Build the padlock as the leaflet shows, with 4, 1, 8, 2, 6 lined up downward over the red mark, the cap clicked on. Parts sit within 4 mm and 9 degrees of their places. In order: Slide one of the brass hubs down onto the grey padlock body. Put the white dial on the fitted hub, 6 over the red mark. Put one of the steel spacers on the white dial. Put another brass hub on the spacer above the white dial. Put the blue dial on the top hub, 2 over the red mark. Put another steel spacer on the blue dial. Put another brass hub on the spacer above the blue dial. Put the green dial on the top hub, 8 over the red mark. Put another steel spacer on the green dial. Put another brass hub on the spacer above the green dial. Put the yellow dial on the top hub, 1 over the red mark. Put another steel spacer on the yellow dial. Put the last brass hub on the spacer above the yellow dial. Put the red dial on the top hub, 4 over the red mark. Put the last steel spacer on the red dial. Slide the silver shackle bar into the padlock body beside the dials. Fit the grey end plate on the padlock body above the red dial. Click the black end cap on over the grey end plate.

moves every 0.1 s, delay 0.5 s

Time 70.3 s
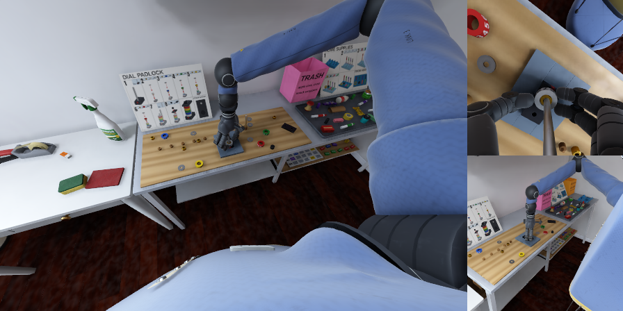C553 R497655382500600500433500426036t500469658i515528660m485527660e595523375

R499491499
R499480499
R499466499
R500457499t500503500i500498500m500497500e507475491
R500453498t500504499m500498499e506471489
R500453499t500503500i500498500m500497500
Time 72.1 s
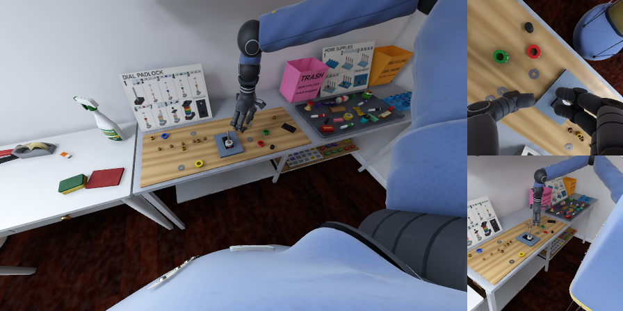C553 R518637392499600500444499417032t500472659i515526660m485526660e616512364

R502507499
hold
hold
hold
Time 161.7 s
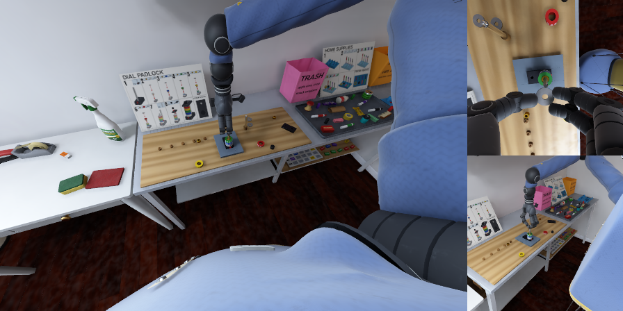C553 R494628382500600500514500401019t500477659i515521661m485517660e595503369

hold
R499499499
hold
R499500499
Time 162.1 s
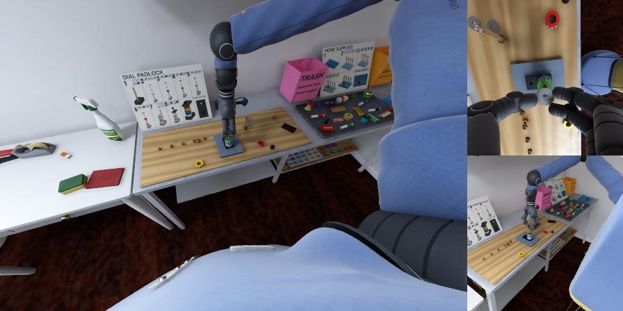C553 R496632382500600500514500401019t500477659i515521661m485517660e596506369

R499507499
R499516499e497509504
R500522499
R499523499
R500518498
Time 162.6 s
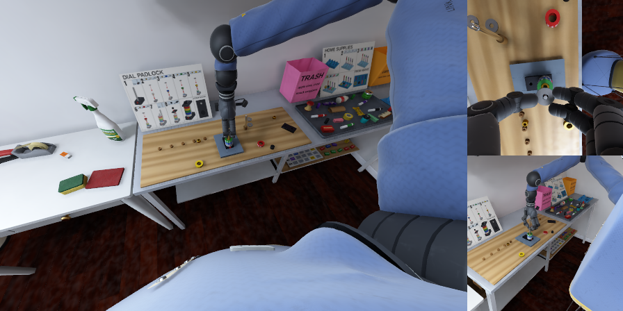C553 R496633382500600500514500401019t500477659i515521661m485517660e595506370

R500510499t500503498i500495498
R499503499t500501499i500498499m500499500
Rt500499500i500501500m500501500
Rt500498500i500502500m500503500
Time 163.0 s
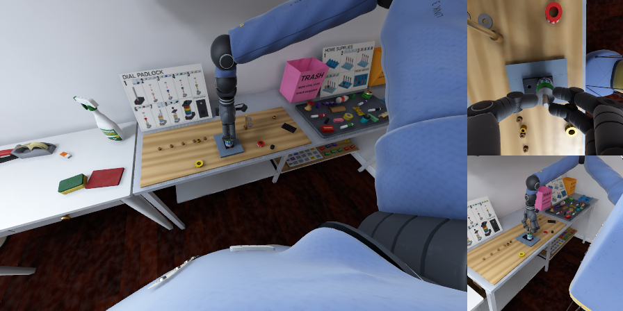C553 R496642382500600500514500401019t500477659i515521661m485517660e594510372

Rt500496500i500504500m500504500
Ri500504500m500507500
Rm500506500
hold
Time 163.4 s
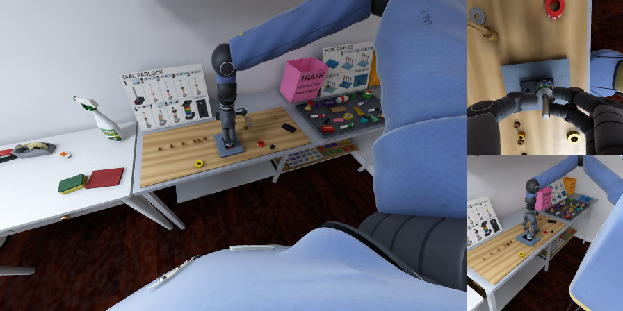C553 R496645382500600500514500401019t500477659i515521661m485517660e593512373

Ri500500499
hold
hold
hold
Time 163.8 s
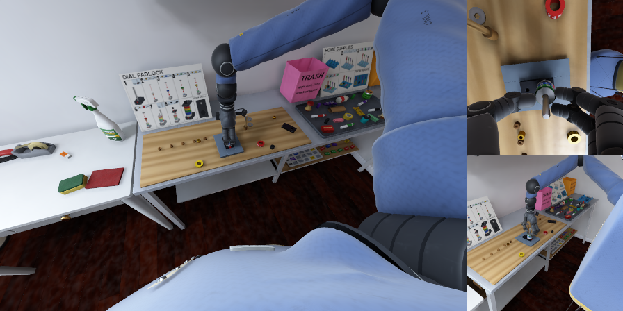C553 R496645382500600500514500401028t500473659i515525661m485523660e593512372

R500490499
R500479499t500505500i500496500m500496500
R499467499t500503499i500499499m500498499e505481492
R500461499t500503500i500497500m500497500e506477490
R506464504i500499500m500499500
R514474512t500502499i500498500m500498499
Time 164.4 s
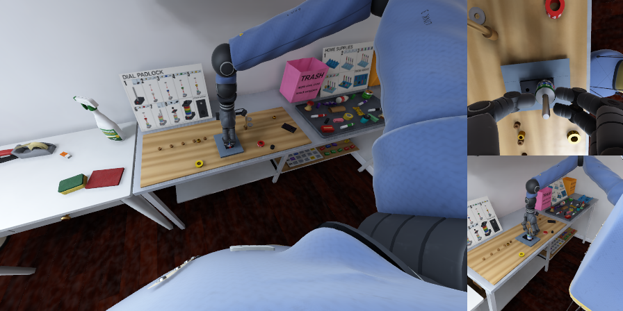C553 R496644382500600500514500401029t500473659i515525660m485525660e594512372

R526488523t500499500i500500501m500499500
R536498530t500501499i500498499m500498499
R540505533t500500501i500499500m500500501e528508492
R540509533t500502499i500498499m500499499e525509493
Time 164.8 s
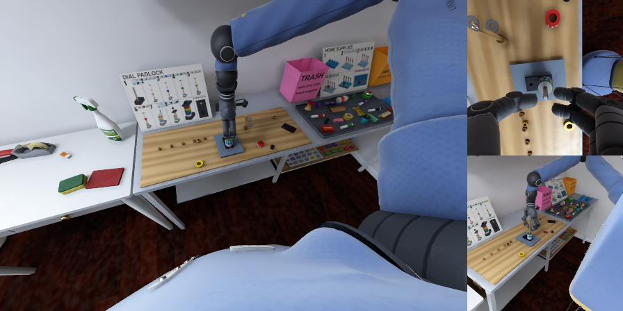C553 R497630383500600500514500401023t500477658i515522660m485522660e597503368

R539512533t500504499i500497499m500497499e523511494
R538514532t500500501i500500501m500500501e521512495
R538516532t500499501m500501501
R538517531
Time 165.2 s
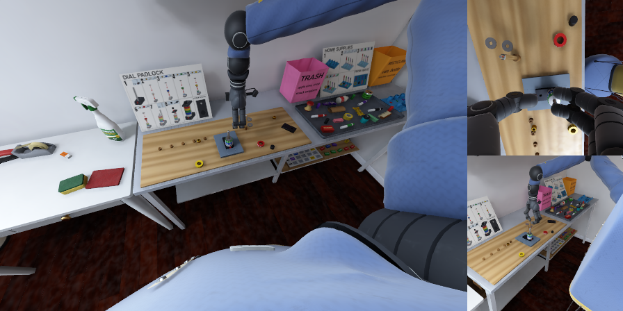C553 R511628394500600499514499401021t500477658i515521659m485521659e608504364

R539517531
R539516532e515513497
R539516532e513514498
R538517532e515526500
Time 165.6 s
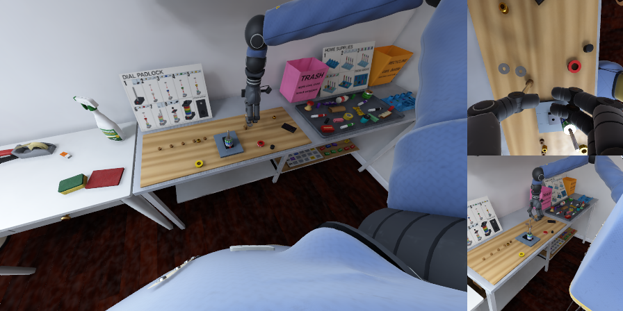C553 R527634409500600499514499401019t500478658i515520660m485520660e617508362

R538517531e515527500
R538517531
R534514528
R529514524
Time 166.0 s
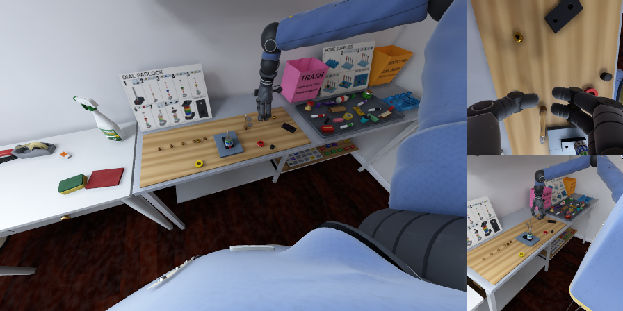C553 R544642422500600499514499401020t500478659i515520660m485521660e623514360

R520511517
R511508510e502514502
R504504503
R501500500
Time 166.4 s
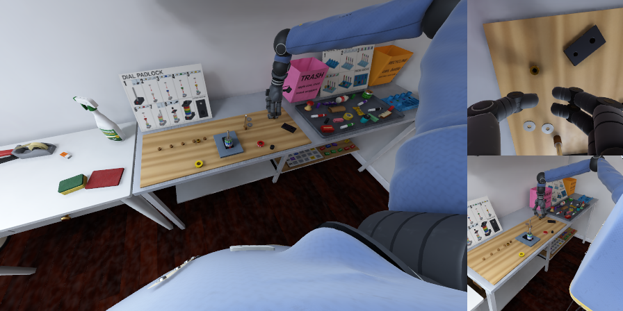C553 R559650435500600499514499401020t500478659i515520660m485521660e627523361

hold
R499498499501500500500
hold
hold
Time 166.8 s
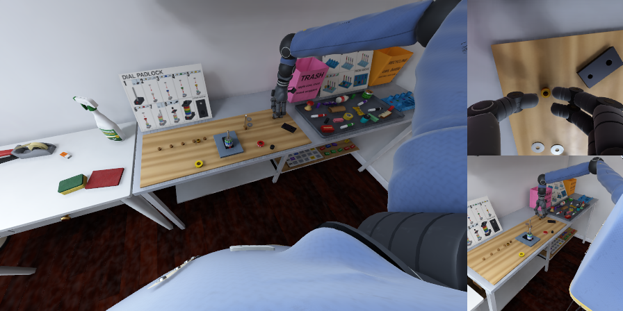C553 R566654441500600499514499401020t500478659i515520660m485521660e628527361

hold
hold
hold
R498504498
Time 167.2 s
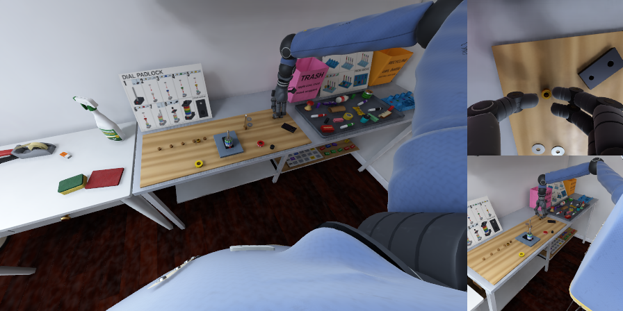C553 R566654441500600500514500401020t500478659i515520660m485521660e629527361

R498510498
R498513498
R498512499
R499509499
R499505499
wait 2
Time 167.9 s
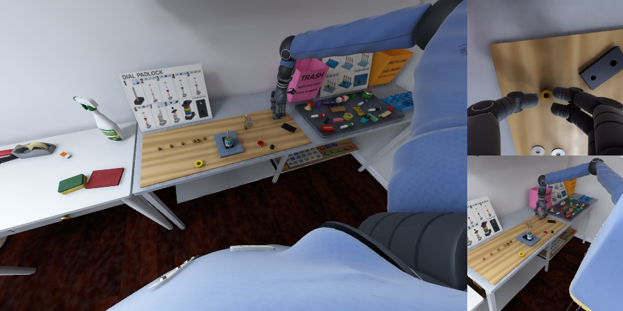C553 R565657441500600500514500401020t500478659i515520660m485521660e628529362

Rt500504500i500496500m500496500
Rt500505500i500495500m500495500
Rt500505500m500495500
Rt500504500i500495500m500495500
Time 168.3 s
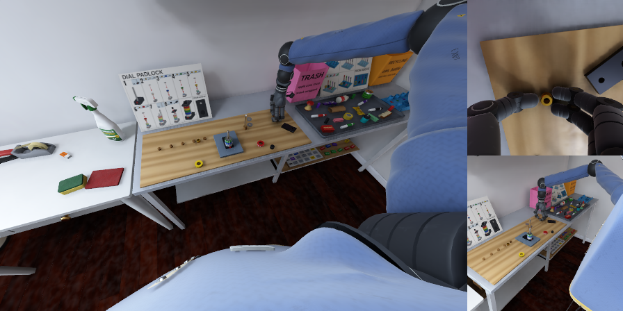C553 R565660441500600500514500401020t500478658i515520660m485521660e628530362

Ri500495500m500495500
Rt500498500i500499500m500499500
Rt500500499m500499499
Rt500502498i500499498m500499498
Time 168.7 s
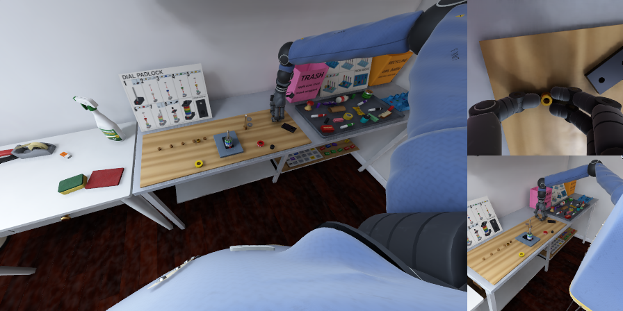C553 R565660441500600500514500401012t500482658i515517660m485517660e628530362

R500498499i500499499m500499499
R500493499t500503499m500498499
R498487498i500498500
R490479492
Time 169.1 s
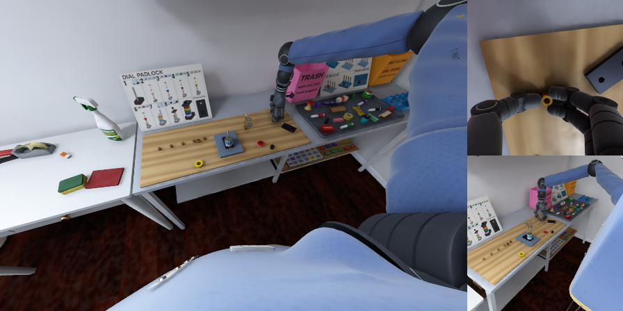C553 R565660441500600500514500401010t500482658i515515660m485515660e628530362

R482473485
R471473476t500501500i500499500m500498500
R464476469e494488501
R461479467i500498499e490488503
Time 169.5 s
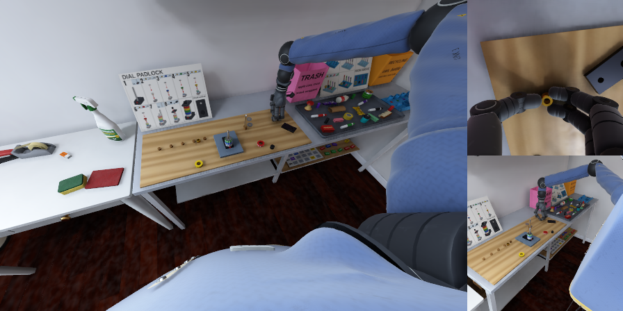C553 R565658440500600500514500401009t500483658i515515660m485515660e628529362

R460479467t500503499m500497499e490489503
R460479466i500497499e488491504
R461478466499500500500e488491504
R461479466e486491505
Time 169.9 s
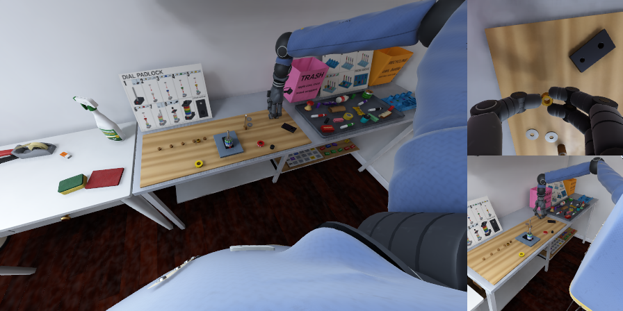C553 R554649432500600501514501401009t500483658i515515660m485515660e628524361

R460479466e484490506
R460479466e483490506
R460479466e481490506
R460481466e479491507
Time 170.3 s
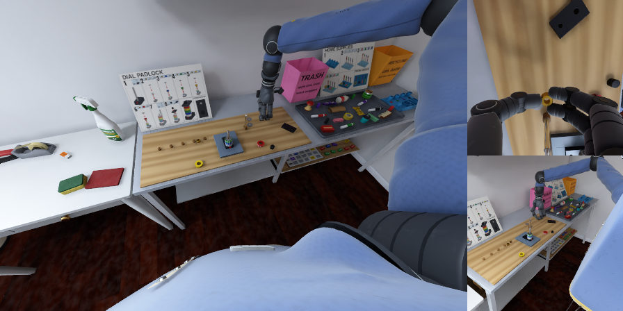C553 R538640418500600501514501401008t500483658i515514660m485514660e624519361

R459483466e476488507
R458487465e469476505
R459491465e467478505
R462494467e471489507
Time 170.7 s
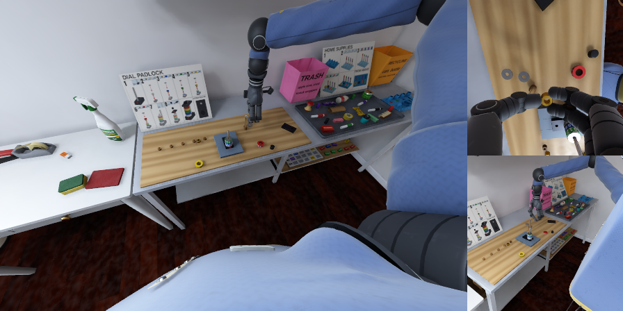C553 R522632404500600501514501401008t500483658i515514660m485514660e617513364

R468497472e476497507
R477498480e483499505
R485499486e489502504
R492499492e496504503
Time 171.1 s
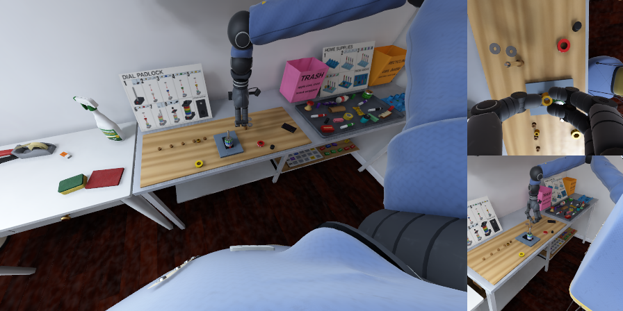C553 R505627390500600501514501401008t500483658i515514660m485514660e604505366

hold
hold
hold
hold
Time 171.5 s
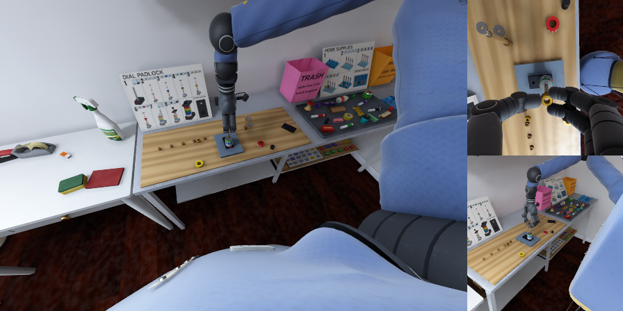C553 R495627382500600501514501401008t500483658i515514660m485514660e596503368

hold
hold
R502504501
R505509503
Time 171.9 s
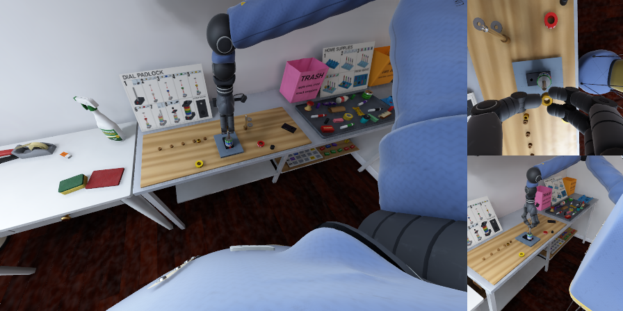C553 R494627381500600500514500401008t500483658i515514660m485514660e596503369

R504511503
R502509501
R500507500
R499505499
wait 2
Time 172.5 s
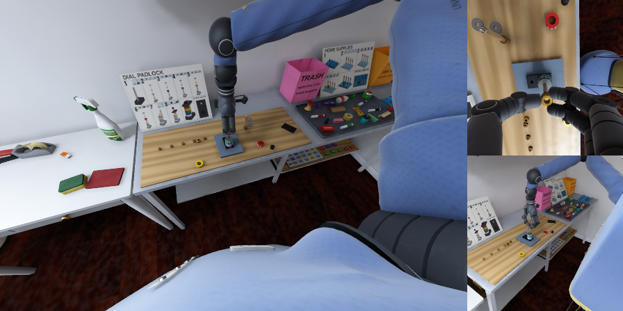C553 R496630382500600500514500401008t500483658i515514660m485514660e597506369

hold
R499507499
R499516499
R499522499
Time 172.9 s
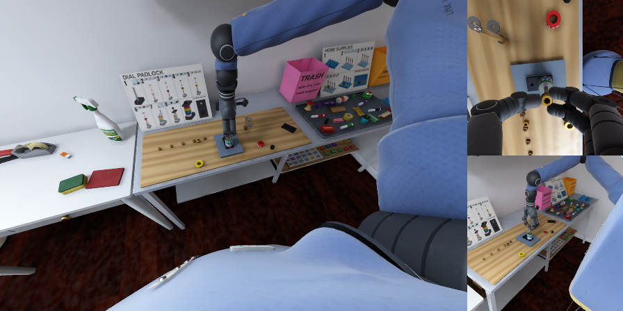C553 R496633383500600500514500401008t500483658i515514660m485514660e597508370

R499522499e497513505
R500517499
R500510499t500502499m500498499
Rt500501500i500499500m500499500
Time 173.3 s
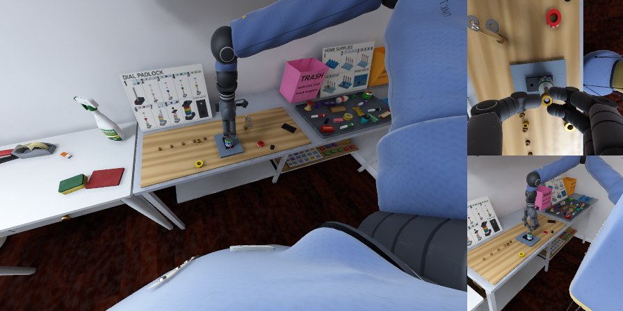C553 R496637383500600500514500401008t500483658i515514660m485514660e596510371

Rt500499500i500501500m500501500
Rt500498500i500502500m500502500
Rt500496500i500504500m500504500
R499499499t500495500i500505500m500505500
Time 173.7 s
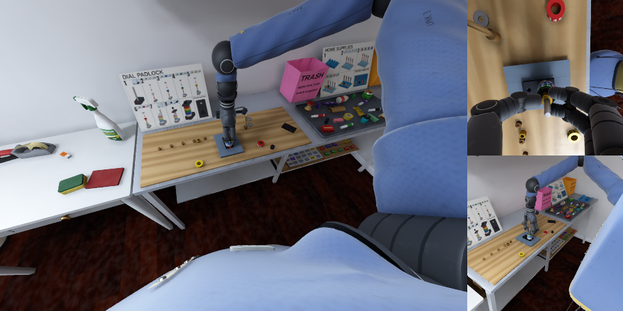C553 R496644383500600500514500401008t500483658i515514660m485514660e595514372

Rt500497500
hold
Ri500502500m500502500
Rm500501500
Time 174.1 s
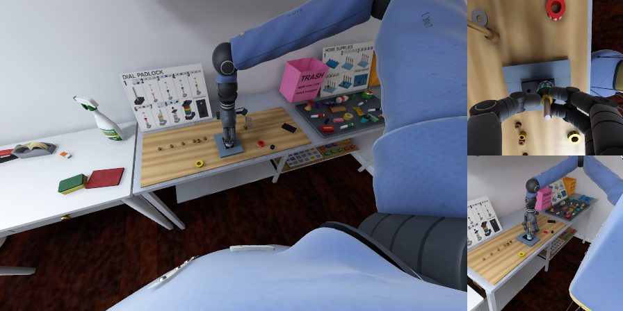C553 R496644383500600500514500401013t500481659i515516660m485516660e595514373

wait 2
R499489499
R499478499t500496500i500504500m500504500
R499466498t500490500i500510500m500511500
R498463497t500490500
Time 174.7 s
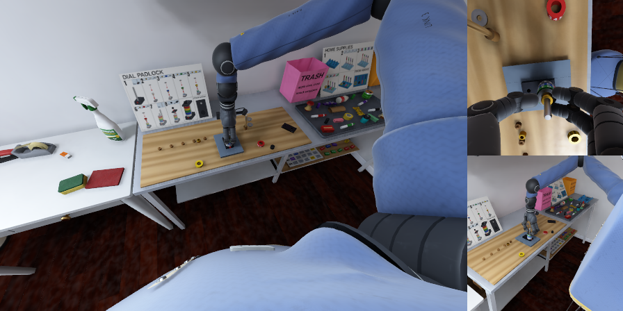C553 R496644383500600500514500401020t500478659i515521660m485520660e595514373

R493471494e497484495
R485487488e487491500
R475505480e476501507
R467518473
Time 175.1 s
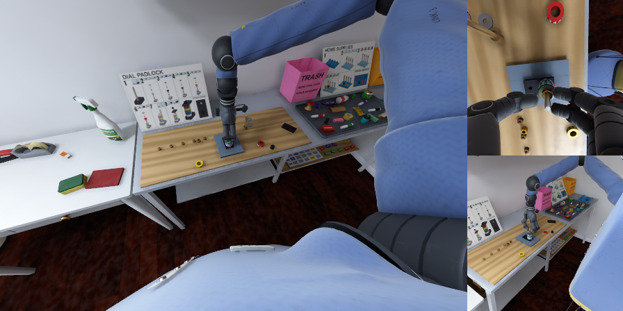C553 R496637383500600500514500401028t500474659i515524660m485524660e596510371

R463525469
R461527467
R461526466500500500500e455519513
R462526467e455519511
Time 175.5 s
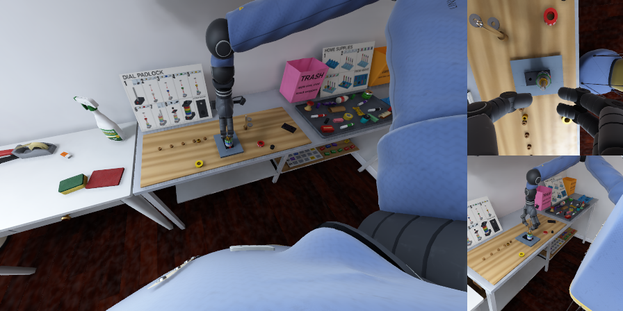C553 R490630378500600500514500401041t500467658i515531660m485531660e591505371

R465524470e459520509
R469522474e464519507
R478517481e474514504
R487512488e486512503
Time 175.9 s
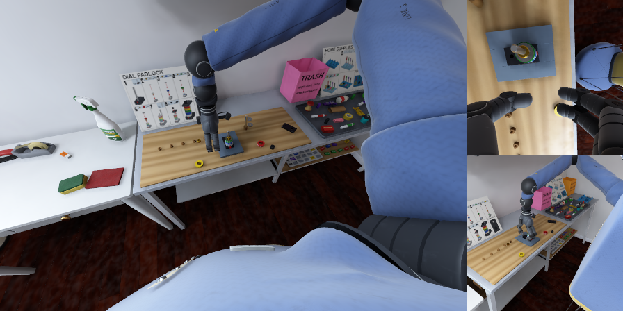C553 R475642365500600500514500401041t500467659i515531660m485531660e573512376

R495506494
hold
hold
hold
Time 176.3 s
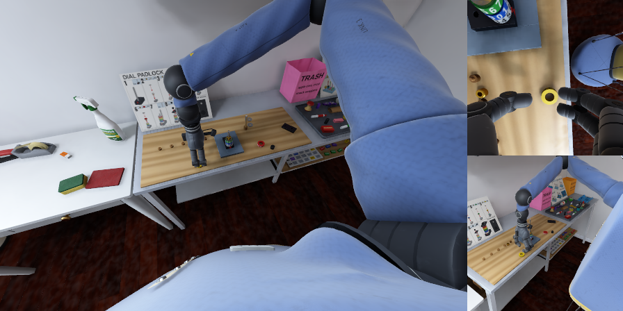C553 R463652355501600500514500401041t500467659i515531660m485531660e556518379

hold
R499499499
hold
hold
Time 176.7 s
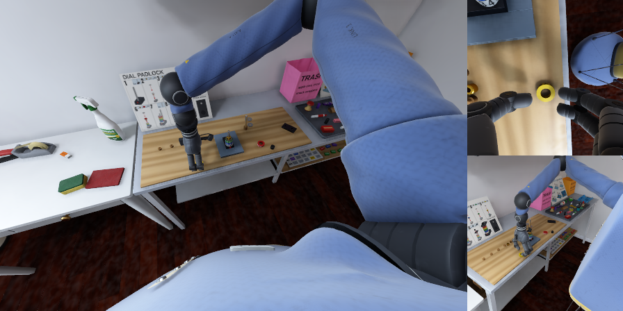C553 R461653354500600500514500401041t500467659i515531660m485531660e555520380

R499505499
R499512499
R499516499
R499514500
R499510499
R499506499
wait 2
